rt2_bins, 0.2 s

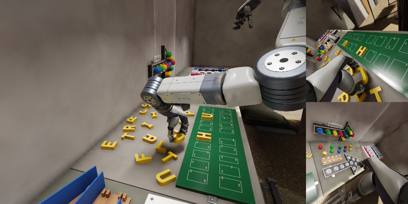R 517 60 461, 0 0 -100, 100 0 0, 96, tips 15 -12 123, 21 106 124, 4 106 125, -13 107 122, -28 104 102. L 189 562 65, -1 1 -100, -52 85 2, 50, tips 15 -14 125, 24 -78 125, 7 -78 125, -10 -42 56, -22 -41 51. Base. Camera -345 784 413, 91 -22 -34, -25 -97 -3

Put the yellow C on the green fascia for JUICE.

0 128 128 128 128 128 128 0 128 128 128 128 128 128 128 128 128 128 128 128 128 128 128 115 96 128 127 130 77 163 128 128 128 128 128 128 128 128 128 128 128 128 128 128 128 128 128 128
